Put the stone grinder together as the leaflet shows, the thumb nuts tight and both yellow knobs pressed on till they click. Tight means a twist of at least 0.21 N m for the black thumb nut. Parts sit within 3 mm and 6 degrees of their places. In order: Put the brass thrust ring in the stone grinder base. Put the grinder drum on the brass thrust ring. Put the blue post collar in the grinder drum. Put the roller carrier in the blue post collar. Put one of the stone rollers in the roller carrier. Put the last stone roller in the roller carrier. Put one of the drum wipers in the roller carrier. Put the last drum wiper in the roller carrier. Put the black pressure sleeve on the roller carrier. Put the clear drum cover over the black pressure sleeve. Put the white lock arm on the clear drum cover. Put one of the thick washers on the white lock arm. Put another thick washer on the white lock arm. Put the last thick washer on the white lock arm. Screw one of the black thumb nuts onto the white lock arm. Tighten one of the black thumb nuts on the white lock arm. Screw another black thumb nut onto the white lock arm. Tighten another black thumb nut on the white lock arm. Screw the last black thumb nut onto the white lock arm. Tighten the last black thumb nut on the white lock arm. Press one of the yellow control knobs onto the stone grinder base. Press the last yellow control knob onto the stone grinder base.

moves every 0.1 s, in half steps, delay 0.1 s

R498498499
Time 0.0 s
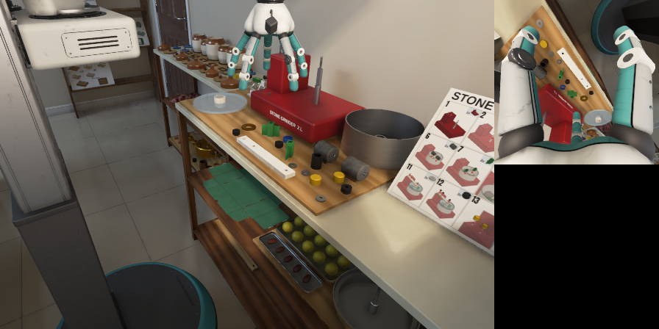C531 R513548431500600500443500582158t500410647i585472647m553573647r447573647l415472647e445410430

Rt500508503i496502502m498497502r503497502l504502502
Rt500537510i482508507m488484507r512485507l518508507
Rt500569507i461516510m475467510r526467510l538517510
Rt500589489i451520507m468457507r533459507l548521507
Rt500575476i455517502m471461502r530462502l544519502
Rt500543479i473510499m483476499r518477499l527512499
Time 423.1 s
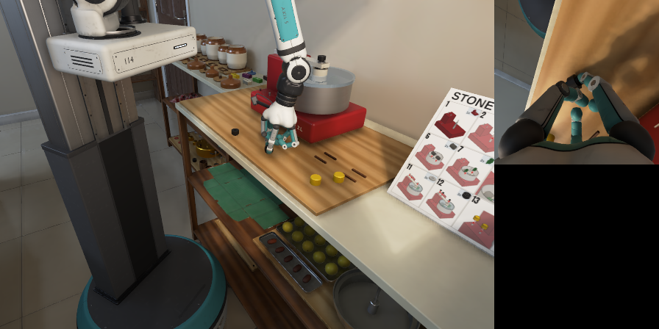C531 R519616470476597499597524507032t500518621i513498651m516522609r484521608l486497650e493461465

hold
hold
Rt500500502i507498501l493498501
Ri507497501l493497501
Rt500500499i507497501
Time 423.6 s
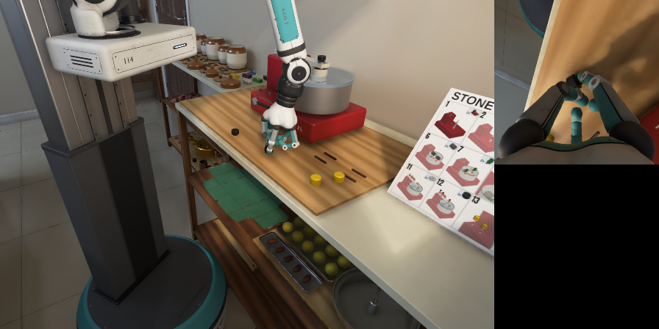C531 R520616469476597499597524507031t500518623i515496651m516522609r484521608l485496650e493462465

Ri507497500l493498500
Ri507498500l493498500
Ri507498500l493498500
Ri503499499l498499499
Rt500500501i501499498l500500498
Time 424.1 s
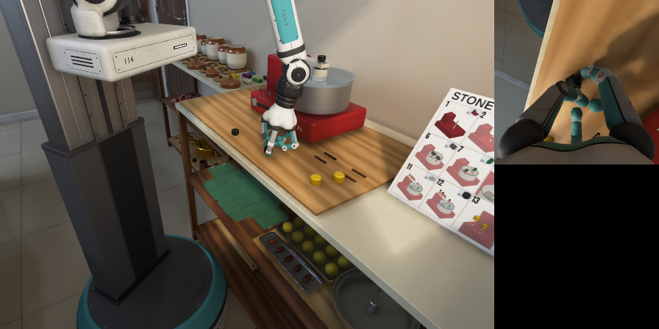C531 R519617469476597499597524507032t500518621i524493651m516522609r484521608l475492650e494462465

Rt500500502l501500498
Ri499500498l501500498
Ri499500498l501500498
hold
Ri506498499l494498499
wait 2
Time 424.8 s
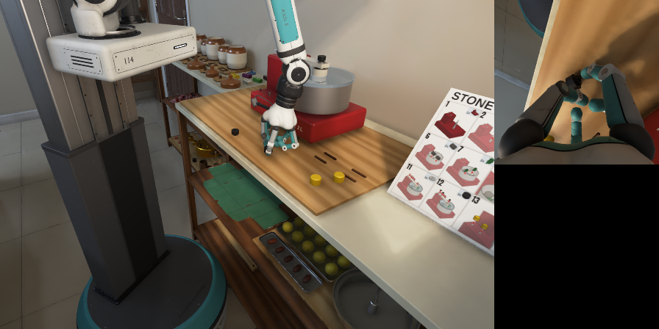C531 R519617469476597499597524507032t500518623i526492647m516522609r484521608l475492646e494462465

hold
hold
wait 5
R498486499501506502500
R498474499499516504500
R498468499500534508500
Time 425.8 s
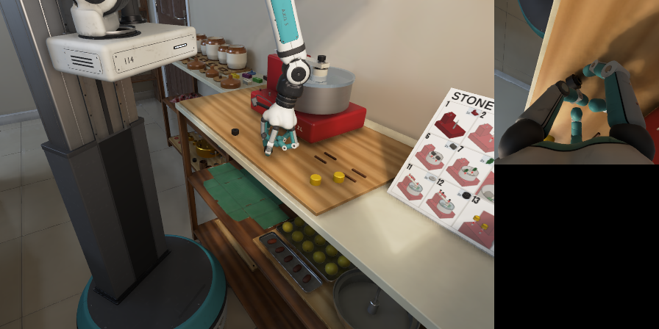C531 R519616469475597500597525505032t500518623i529490647m516522609r484521608l471491647e493462465

R498470499501552512500
R501468496504564515500
R498468494507570517500
R496470493509572516500
R496474493510572514500
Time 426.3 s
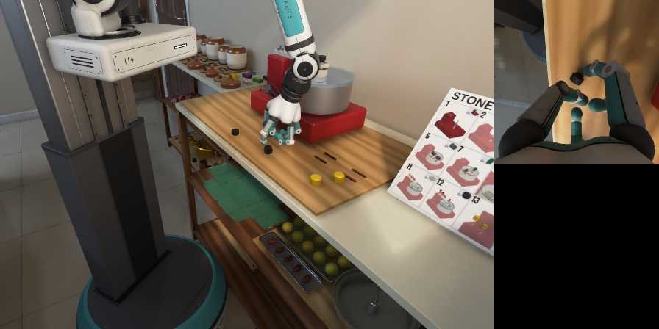C531 R519608469468593516585536461032t500518623i529490647m516522609r484521608l471491647e492459458

R496480493512572513500
R493484491513570511500
R491492490515570508500
R492498488514568506500
R492504488514558504500
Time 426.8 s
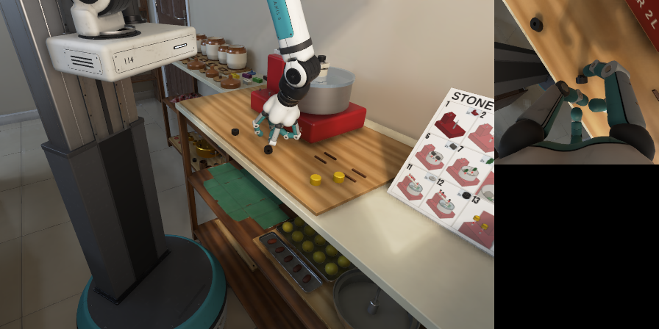C531 R519603468478586545539550423032t500518623i529490647m516522609r484521608l471491647e490456446

R491508490513548503500
R492508494509534502500
R494508493504522501500
R497504497502512499500
R496500499
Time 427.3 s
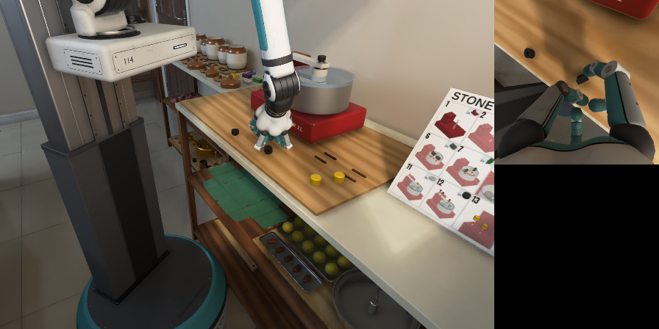C531 R518605466496581558505558419032t500518623i529490647m516522609r484521608l471491647e489457438

hold
hold
hold
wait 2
R496518501502498499500
R496538501
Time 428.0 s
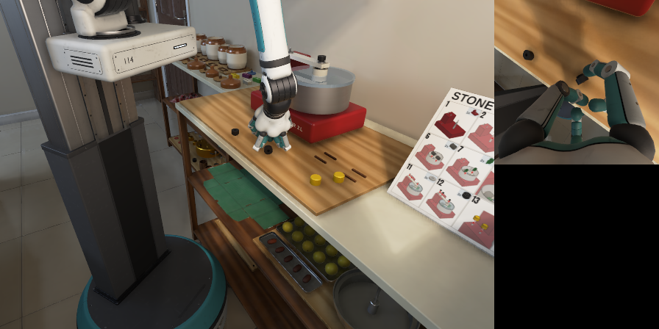C531 R518605466497581559504559419032t500518623i529490647m516522609r484521608l471491647e489457437

R496546501
R498544501
R496534499
R498522499
R498510499
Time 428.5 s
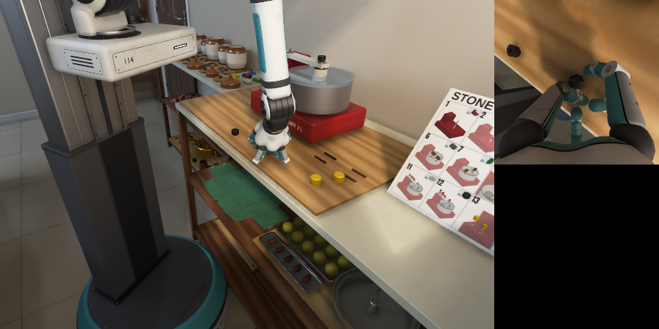C531 R518617467497580559504559420032t500518623i529490647m516522609r484521608l471491647e494467436

hold
hold
Ri493502500l507502501
Ri493502501
Ri493502501l507502501
Ri493502500l507502500
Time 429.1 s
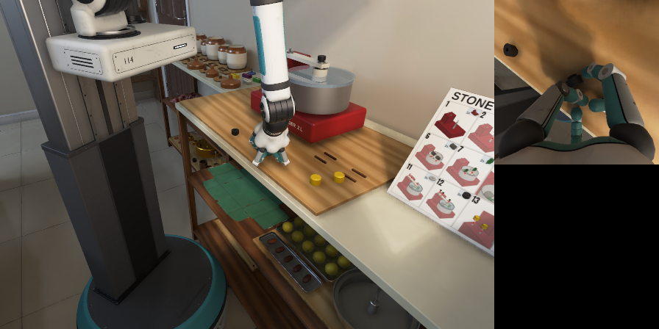C531 R518618467497581559504559420032t500518623i524492648m516522609r484521608l476492648e494468436

Ri493502500l507502500
Ri493503500l507502500
Ri493503500l507502500
hold
Ri491503498l509503498
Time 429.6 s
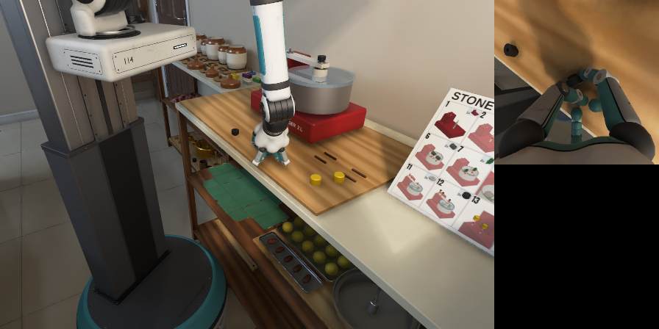C531 R518617467497581559504559420032t500518623i520494650m516522609r484521608l481494650e494468436

Ri490503497l510503497
hold
Rt500500499
R496498501
R494480500496500499500
R491462498489500499500
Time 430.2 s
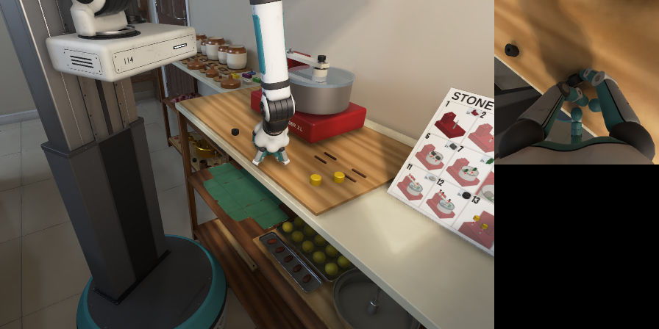C531 R518617467497581559504559419032t500518622i520495651m516522609r484521608l481495651e494468436

R481454493470500498500
R472460489454500498500
R474474491454500498500
R479486493460500499500
R483494492463500500500
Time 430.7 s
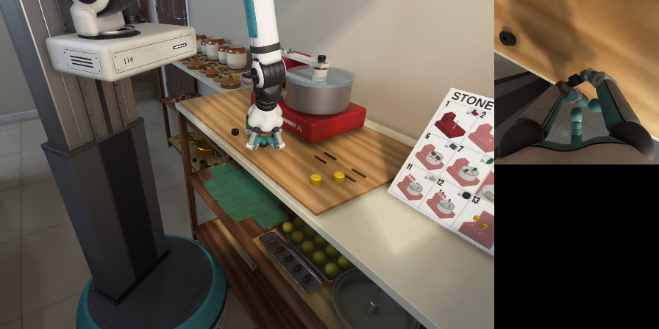C531 R513608464499595531505531405031t500518622i520496651m516522609r484521608l481496651e487452446

R486494494465500500500
R489496499473500499500
R495498504481500499500
R495500504484500500500
R496500501483500499500
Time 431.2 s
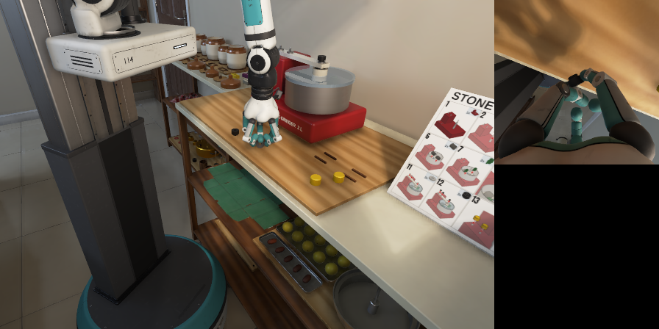C531 R511608463499600507505507400032t500518622i520496651m516522609r484521608l481496651e484447457

R497500503483500499500
R497500503483500499500
R499500502483500499500
R498498501483500499500
R499500504477500500500
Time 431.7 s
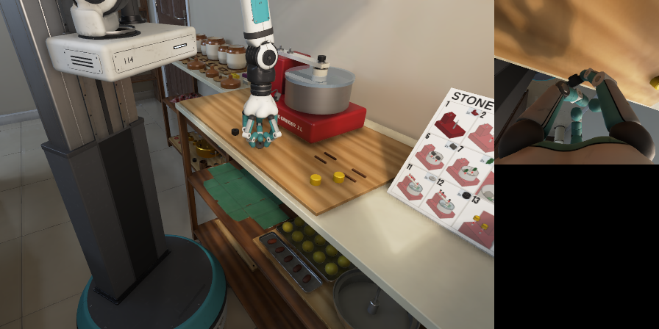C531 R511608463500600491505491401031t500518622i520496651m516522609r484521608l481496651e483447464

R502502508469502500500
R505504511464502498500
R505504511462500496500
R508508514454500498500
R515512523441500498500
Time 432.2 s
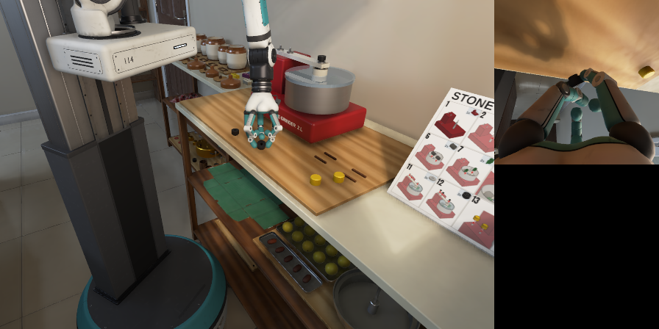C531 R512609465501592461505461408032t500518622i520496651m516522609r484521608l481496651e484452478

R518516528437500497500
R518514526443500497500
R513510517456500498500
R507508510468500499500
R502504506483498499500
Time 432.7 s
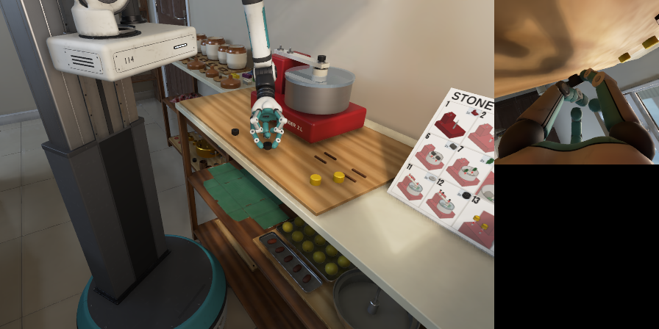C531 R517612470503563423503423437031t500518622i520496651m516522609r484521608l481496651e487474500

R499500502494498500500
hold
hold
R498508499
R498514499
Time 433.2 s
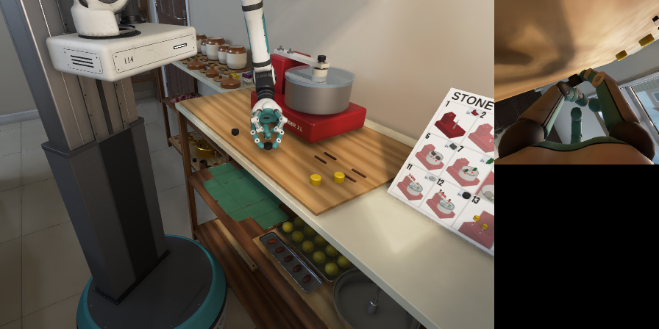C531 R517612470503559420504419441032t500518622i520496651m516522609r484521608l481496651e487479503

R498516499
R498514501
hold
hold
R498498499
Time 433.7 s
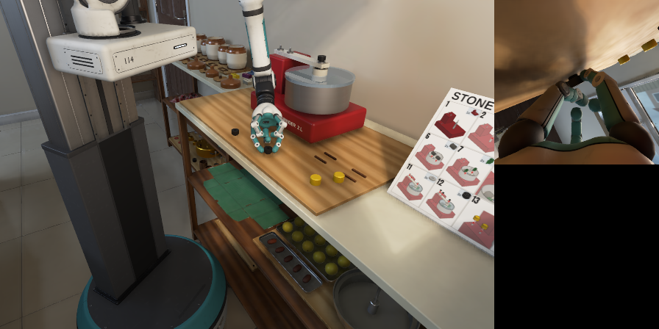C531 R517616470503559420504419441031t500518622i520496651m516522609r484521608l481496651e488482503

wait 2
Rt500501499i507497500l493497500
hold
Ri507496500l493496500
Rt500499501i507497500l493497500
Rt500499502i507497499l493497499
